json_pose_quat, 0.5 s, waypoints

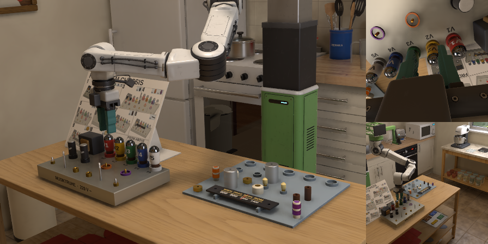R 765 -138 161, 1 0 -100, -17 -99 0, 34. Base. Camera 1754 1077 608, -71 -65 -27, -66 75 -5
{"arm": {"position": [0.765, -0.138, 0.161], "rotation": [0.001, 0.996, -0.085, 0.003], "gripper": 0.034}, "base": [0.000, 0.000, 0.000]}

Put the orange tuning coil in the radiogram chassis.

{"arm": {"position": [0.678, 0.040, 0.146], "rotation": [-0.001, 0.998, -0.066, 0.001]}}
